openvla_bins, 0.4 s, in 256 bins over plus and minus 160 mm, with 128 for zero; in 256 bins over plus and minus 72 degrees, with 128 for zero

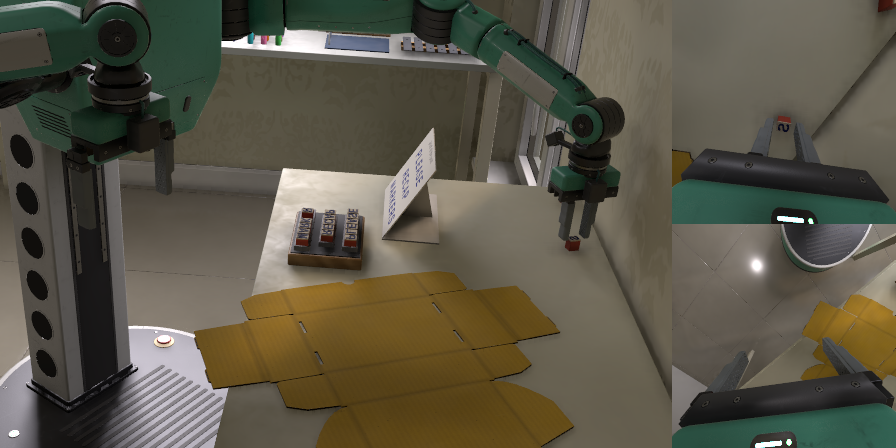R -249 -29 1055, -6 88 47, 58 -35 73, 110. L 424 13 1571, -5 89 46, 95 -9 28, 31. Base. Camera 754, 6 -88 -47

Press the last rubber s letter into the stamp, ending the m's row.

128 128 128 128 128 128 255 128 133 131 128 128 128 71 128 128 128
